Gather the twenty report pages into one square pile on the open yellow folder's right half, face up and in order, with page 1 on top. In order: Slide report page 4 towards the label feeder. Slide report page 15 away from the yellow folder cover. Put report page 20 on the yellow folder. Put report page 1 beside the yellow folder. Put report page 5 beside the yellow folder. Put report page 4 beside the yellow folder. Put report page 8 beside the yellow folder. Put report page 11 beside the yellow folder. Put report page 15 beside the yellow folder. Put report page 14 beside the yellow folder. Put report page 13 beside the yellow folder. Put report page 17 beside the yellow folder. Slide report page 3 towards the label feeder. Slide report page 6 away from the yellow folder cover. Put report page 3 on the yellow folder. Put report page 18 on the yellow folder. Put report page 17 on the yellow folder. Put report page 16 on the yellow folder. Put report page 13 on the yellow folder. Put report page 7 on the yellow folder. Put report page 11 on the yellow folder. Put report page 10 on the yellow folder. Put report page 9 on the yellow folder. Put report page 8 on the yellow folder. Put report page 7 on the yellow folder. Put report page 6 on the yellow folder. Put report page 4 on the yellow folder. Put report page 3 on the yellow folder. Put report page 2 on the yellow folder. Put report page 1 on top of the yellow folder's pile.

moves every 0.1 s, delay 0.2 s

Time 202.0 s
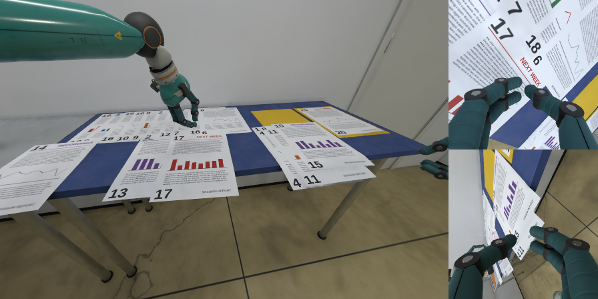C535 R614554318443554562537584460018t500482645i512517647m488517647e641477222 L474552367522591536548458577003t500510645i512490647m488490647e417495286 E500535

B490531490
B490533490
B490534490
B489536489
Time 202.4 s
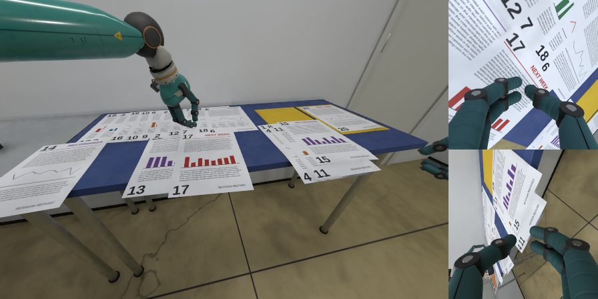C535 R614554318443554562537584460018t500482645i512517647m488517647e641477222 L474552367522591536548458577003t500510645i512490647m488490647e417495286 E500535

B489537489
B488538488
B488538488
B488539488
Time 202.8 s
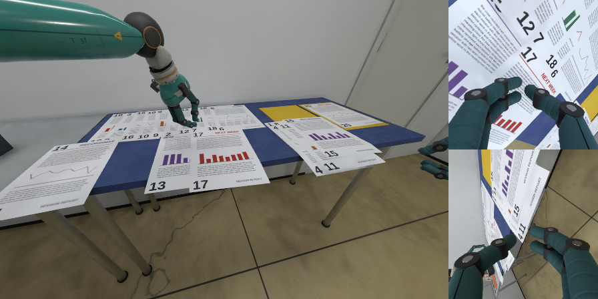C535 R614554318443554562537584460018t500482645i512517647m488517647e641477222 L474552367522591536548458577003t500510645i512490647m488490647e417495286 E500535

B488539488
B488539488
B488539489
B489538489
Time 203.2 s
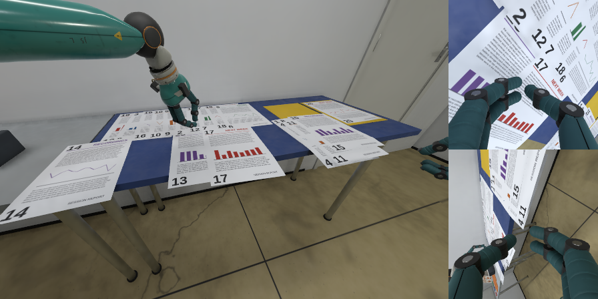C535 R614554318443554562537584460018t500482645i512517647m488517647e641477222 L474552367522591536548458577003t500510645i512490647m488490647e417495286 E500535

B489538488
B489537488
B489536489
B489534490
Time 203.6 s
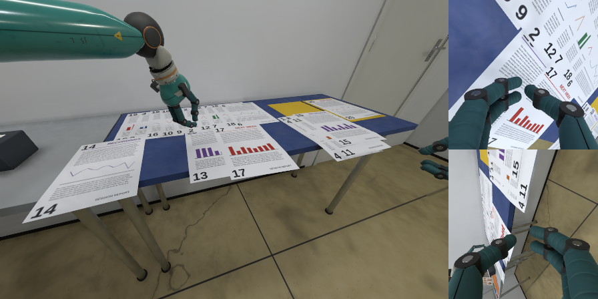C535 R614554318443554562537584460018t500482645i512517647m488517647e641477222 L474552367522591536548458577003t500510645i512490647m488490647e417495286 E500535

B490533490
B490532490
B491530491
B491528492
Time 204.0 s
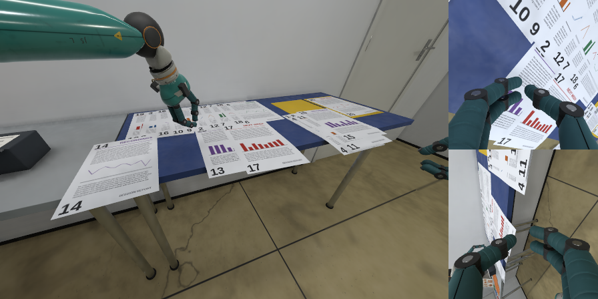C535 R614554318443554562537584460018t500482645i512517647m488517647e641477222 L474552367522591536548458577003t500510645i512490647m488490647e417495286 E500535

B492526492
B493524493
B493521493
B494519494
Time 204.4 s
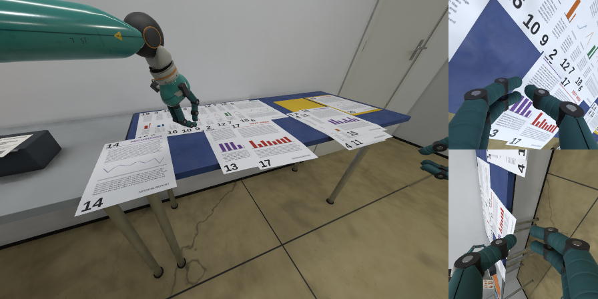C535 R614554318443554562537584460018t500482645i512517647m488517647e641477222 L474552367522591536547458577003t500510645i512490647m488490647e417495286 E500535

B495517495
B496514496
B496511497
B497508497
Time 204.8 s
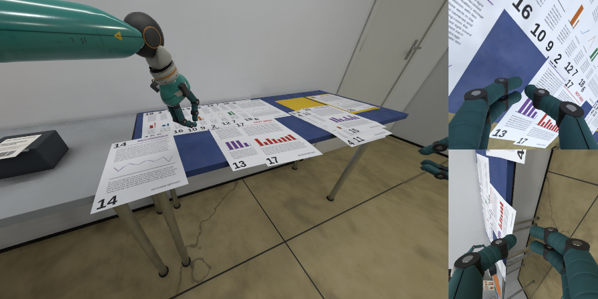C535 R614554318443554562537584460018t500482645i512517647m488517647e641477222 L474552367522591536547458577003t500510645i512490647m488490647e417495286 E500535

B498506498
hold
hold
hold
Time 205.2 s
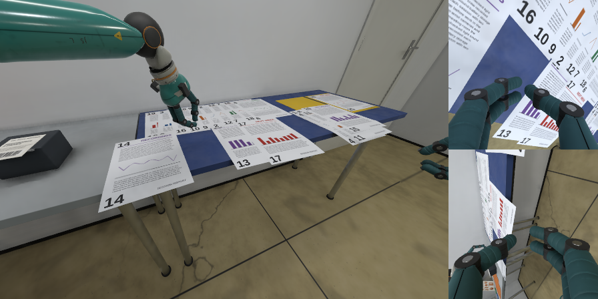C535 R614554318443554562537584460018t500482645i512517647m488517647e641477222 L474552367522591536547458577003t500510645i512490647m488490647e417495286 E500535

hold
hold
R496500499
R478504497501498501500
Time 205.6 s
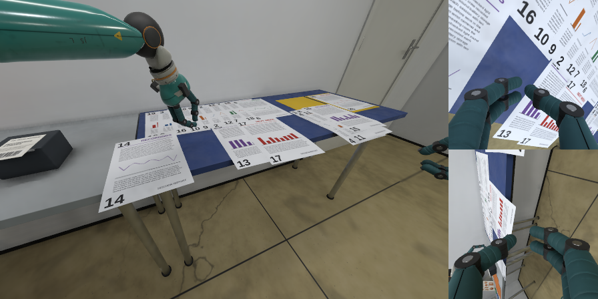C535 R614554318443554562537584460018t500482645i512517647m488517647e641477222 L474552367522591536548458577003t500510645i512490647m488490647e417495286 E500535

R459508495502497503500
R451509494502497503500
R450509493502497503500
R450509493503496503500
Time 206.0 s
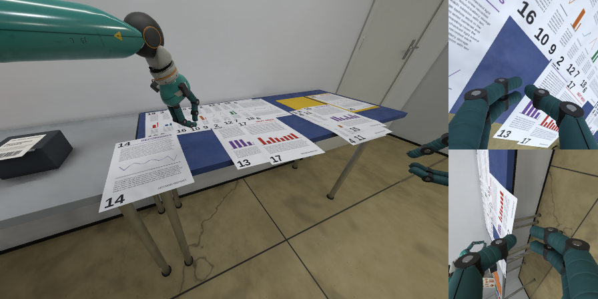C535 R604555316440552561536585462018t500482645i512517647m488517647e641479221 L474552367522591536548458577003t500510645i512490647m488490647e417495286 E500535

R450509493503496503500
R450509494502496503500
R450509494502496503500
R450509494503496503500
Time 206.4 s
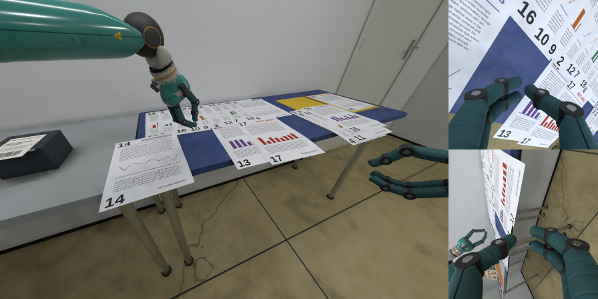C535 R582559313435547560534588467018t500482645i512517647m488517647e640487221 L474552367522591536548458577003t500510645i512490647m488490647e417495286 E500535

R450509493502497503500
R449509493502497503500
R450509493502496503500
R450509493502496503500
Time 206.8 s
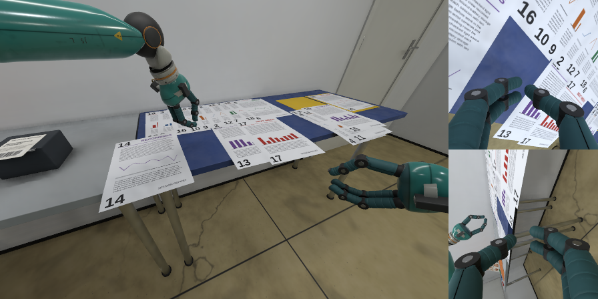C535 R559563311430542558531591473018t500482645i512517647m488517647e636499224 L474552367522591536548458577003t500510645i512490647m488490647e417495286 E500535

R451510494503496503500
R450510493503496503500
R450509493502497503500
R450509494502497503500
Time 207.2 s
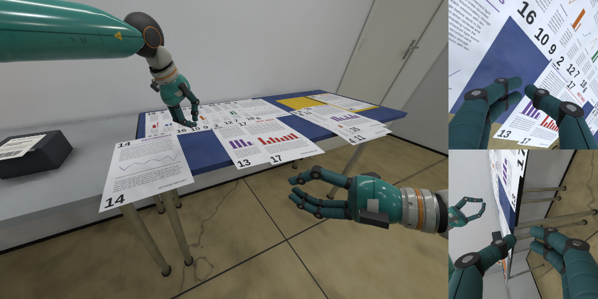C535 R537567307424536555528593478018t500482645i512517647m488517647e629512228 L474552367522591536548458577003t500510645i512490647m488490647e417495286 E500535

R450509494502496503500
R450509494502496502500
R450509495502497502500
R453507501502498502500
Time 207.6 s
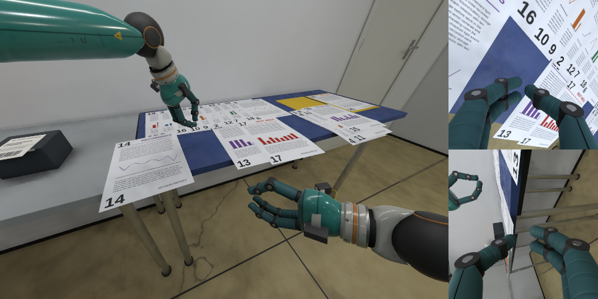C535 R514570305420530552525595483018t500482645i512517647m488517647e617524233 L474552367522591536548458577003t500510645i512490647m488490647e417495286 E500535

R457505509501498502500
R461503518
R464502524
R471501527
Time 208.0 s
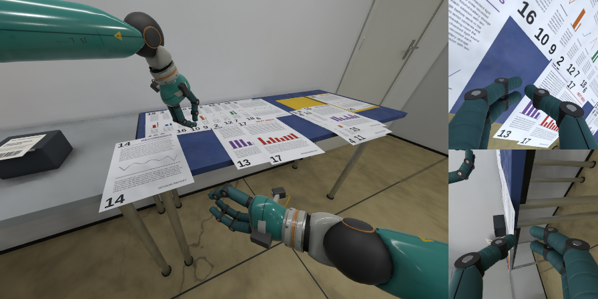C535 R493573305417526549522597487018t500482645i512517647m488517647e602534239 L474552367522591536548458577003t500510645i512490647m488490647e417495286 E500535

R477501526
R482500526
R487500524
R493500515
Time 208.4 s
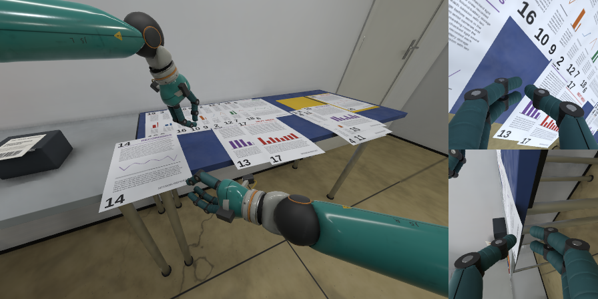C535 R480574316417526549522597487018t500482645i512517647m488517647e589535250 L474552367522591536548458577003t500510645i512490647m488490647e417495286 E500535

hold
R500500500
hold
Rt500504500i500496500m500496500
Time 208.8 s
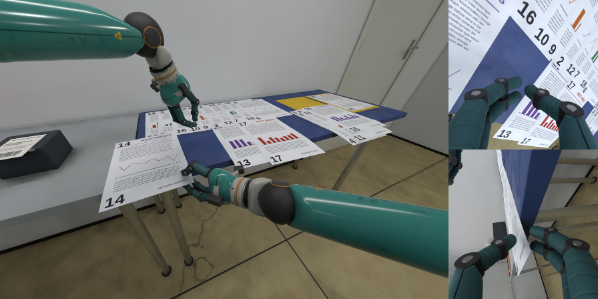C535 R476574323417526549522597486018t500482645i512517647m488517647e584534255 L474552367522591536548458577003t500510645i512490647m488490647e417495286 E500535

Rt500505500i500495500m500495500
Ri500495500m500495500
Rt500505500i500495500m500495500
Rt500505500i500495500m500495500
Rt500505500i500495500m500495500
